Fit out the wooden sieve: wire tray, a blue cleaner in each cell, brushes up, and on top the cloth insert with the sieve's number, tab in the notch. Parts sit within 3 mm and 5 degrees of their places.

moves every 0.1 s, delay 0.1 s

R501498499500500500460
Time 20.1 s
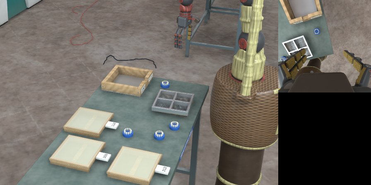C531 R562774850500600500553500585132e603631787

R500500496500500500460
R500503492500499500460
R499507484500498500500
R497511477500497500460
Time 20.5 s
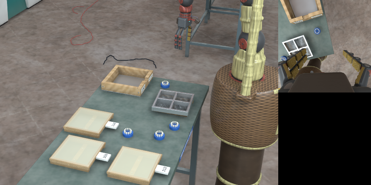C531 R561776848500600500553500585127e603631787

R496516469500496500460
R495520462500496500460
R494524456500495500460
R494525454500494501460
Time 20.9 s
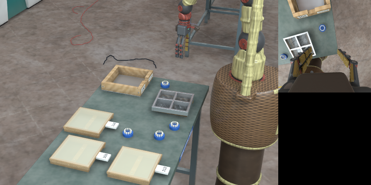C531 R559783835500600500548500588092e601632784

R494526454500494501460
R494525454500494501460
R495526454499494500460
R495526454499494500468
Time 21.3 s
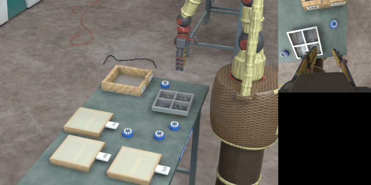C531 R556794816500600501540499591055e595634780

R495528455499495501500
R494529456499495501500
R495531460499495501500
R495532464500495501500
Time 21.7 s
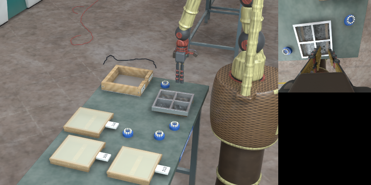C531 R553807798500600500534500594028e586639776

R497532471500496500500
R498530479499497500500
R500524488
R501517495
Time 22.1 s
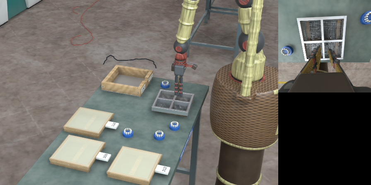C531 R551820787501600500529499596028e575648774

R501508499500500501500
R502502500
hold
hold
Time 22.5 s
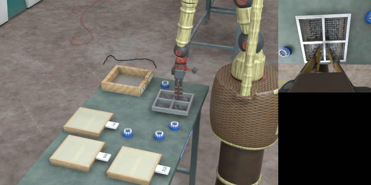C531 R551824786500600500528500596028e572652775

hold
R501500501
R501505501
R502510500
R502517500
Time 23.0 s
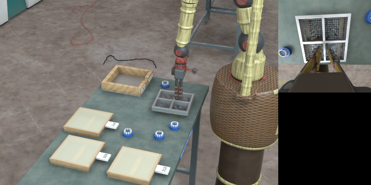C531 R551825786500600500528500596028e571653775

R502521500500500501472
R502519500
R501512500
R502505500
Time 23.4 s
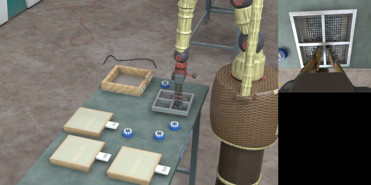C531 R551834786500600500528500596027e566661778

hold
hold
hold
hold
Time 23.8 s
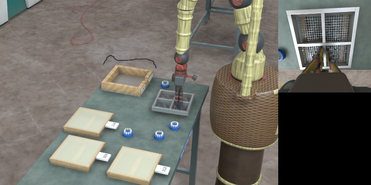C531 R552835786500600500528500596010e566662778

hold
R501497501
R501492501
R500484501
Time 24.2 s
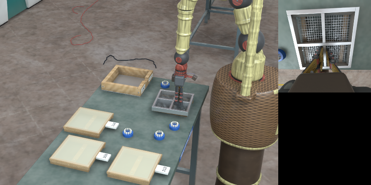C531 R552835786500600500528500596010e566662778

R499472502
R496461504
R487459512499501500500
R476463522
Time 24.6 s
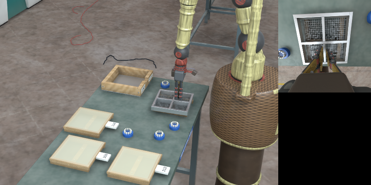C531 R550825787499600500528500596010e571653776

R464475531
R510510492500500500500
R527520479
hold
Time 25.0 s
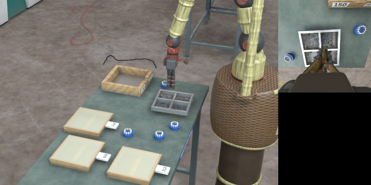C531 R542817794499600499529501596000e574649776

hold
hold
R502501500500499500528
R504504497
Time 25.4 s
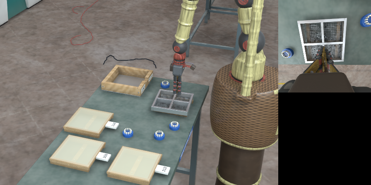C531 R548820789499600500529500596000e574650775

R508507494500500499500
R509508494
R507506495
hold
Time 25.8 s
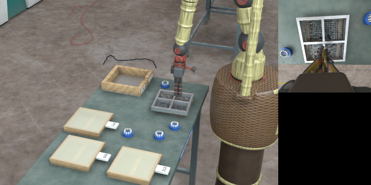C531 R550823787500600500529500596006e572652775

R503500500
hold
hold
hold
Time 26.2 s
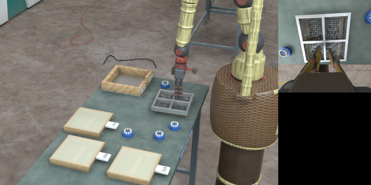C531 R551824786500600500529500596028e572652775

R501501500
R501505500
R501512501
R500519502
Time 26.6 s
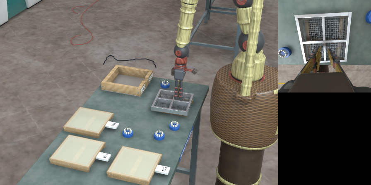C531 R551826786500600500529500596028e571653776

R500521502500500499472
R501517501
R502511500
R502504500500500501500
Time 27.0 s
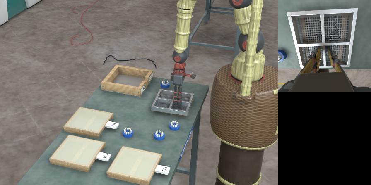C531 R551834787501600500529500596028e566661778

hold
hold
hold
hold
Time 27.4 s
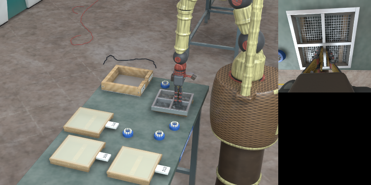C531 R551835787500600500529500596010e565662779

hold
R501496500
R501490500
R500480501
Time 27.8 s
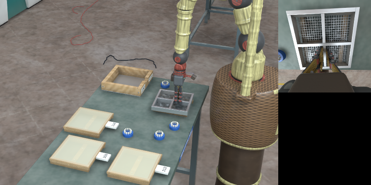C531 R551834787501600500529500596010e565662779

R499469502
R494460507
R484457515
R472462524
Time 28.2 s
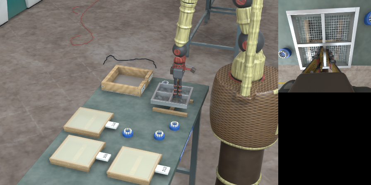C531 R549822788501600500529500596010e571653776

R462475533
R456488538500501500500
R455495539
R455497538501501502500
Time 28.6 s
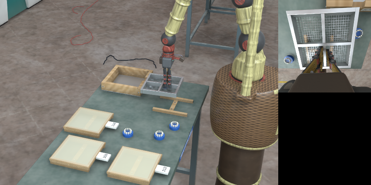C531 R531814804502600499530501595010e570651780

R457497537
R457496537501501502500
R456496538
R456497538501501501500
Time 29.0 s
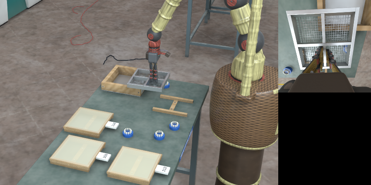C531 R512814820501600499531501595010e563658787

R456498538501501501500
R456498537
R458499536501501502500
R465502531
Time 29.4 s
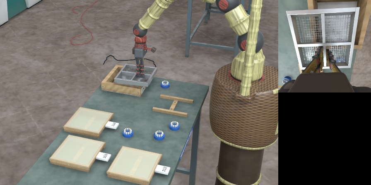C531 R496814833502600499532500595010e557667792

R473506525
R482508517
R490508509
R496506504
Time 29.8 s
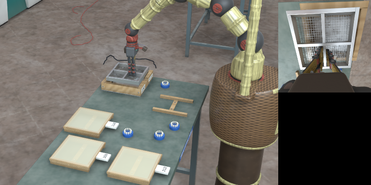C531 R485818843501600499532500595010e551678798

R500503501
R501500500
hold
hold
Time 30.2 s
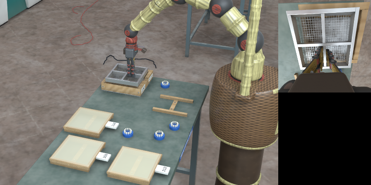C531 R485820843501600500532500595010e550681798

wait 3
R502497502
R502497507500501501500
R502498515
R502499522500501501500
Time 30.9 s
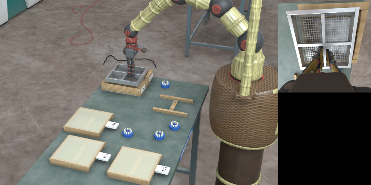C531 R485820845501600500533500594010e551682800

R503502523
R503505516
R502507507
R501507501
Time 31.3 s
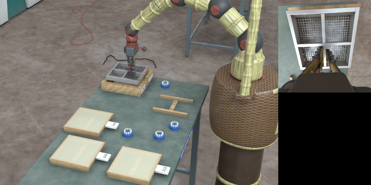C531 R485822853501600499534501594010e551686804

R501508499
R501510499
R501511500
R501511500500501500500
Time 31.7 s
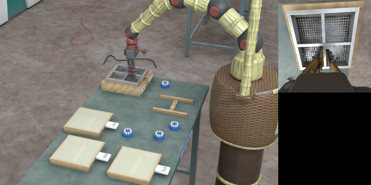C531 R485828853500600499533500594010e550690805

R501510500
R501508500
R502507500
R502504500
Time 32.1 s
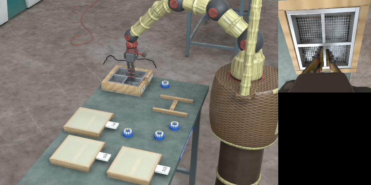C531 R485833853501600499534500594010e549694805

R501500500
hold
hold
R501500500500500501512
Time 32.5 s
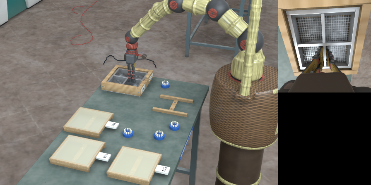C531 R485834853501600499534500594010e549695805

hold
hold
hold
R502499499
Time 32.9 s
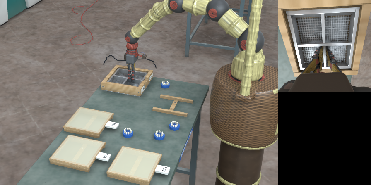C531 R485834853500600499534501594016e549695806

hold
R502495499
R502490499
R502482500
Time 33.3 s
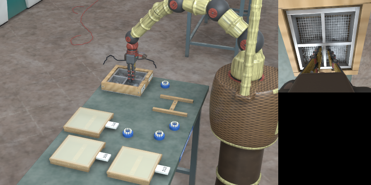C531 R485834853500600499534501594022e549694805

R504473500
R514470499
R530471497
R545479495500500500534
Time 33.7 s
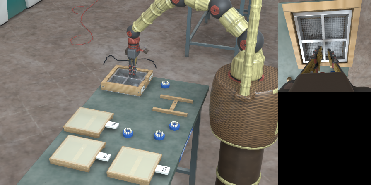C531 R489824853500600500534500594022e552686804

R553487494
R556495494
R556498494
R555500494
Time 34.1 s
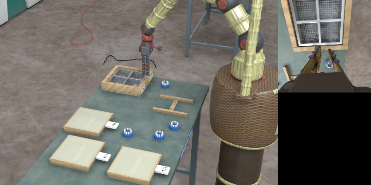C531 R510820850499600500534500594029e562672804

R554502494
R549506495
R539511495
R526514496
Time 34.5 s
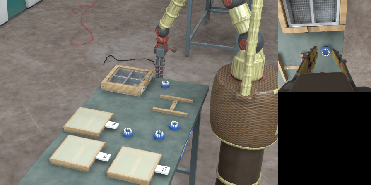C531 R531822848499600500534500594056e572665805

R514514498
R505510499
hold
hold
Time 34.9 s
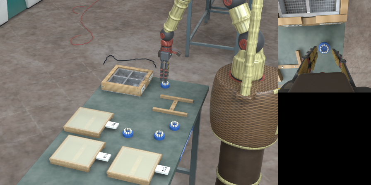C531 R536828848500600500534501594056e573668807

R501497499
hold
hold
hold
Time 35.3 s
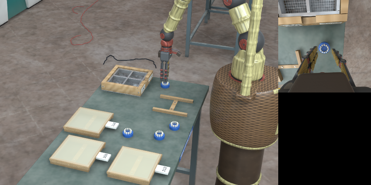C531 R536827847500600500534500594056e573668807

R501499499
R501502499
R501506498
R501511498501500500500
R500514499501500500478
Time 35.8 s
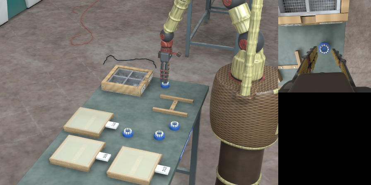C531 R536830847500600500534500594056e572670808

R500513499
R501509499
R501504499
hold
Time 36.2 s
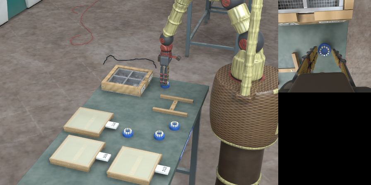C531 R536835847500600500534500594056e571673809

hold
hold
hold
hold
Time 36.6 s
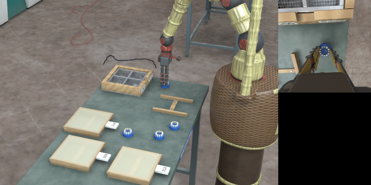C531 R536835847500600500534500594039e571674809

R501496499
R501490499500500500492
R500480500
R498469500
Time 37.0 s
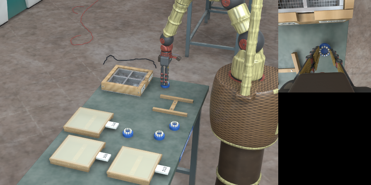C531 R536833847500600500534500594039e572671808

R492461499
R480456499
R467461499
R453473500
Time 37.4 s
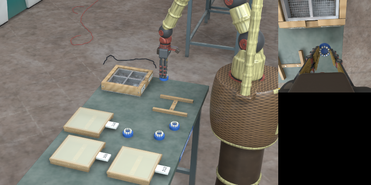C531 R532820847499600501534499594039e573663804

R445487500
R441494500
R442497500
R443498500
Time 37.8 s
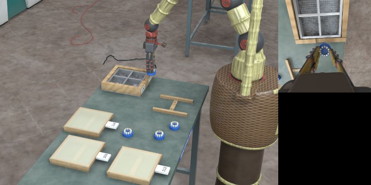C531 R507813848501600500534500594039e562668800

R443498500
R442497500
R444499500
R446501500
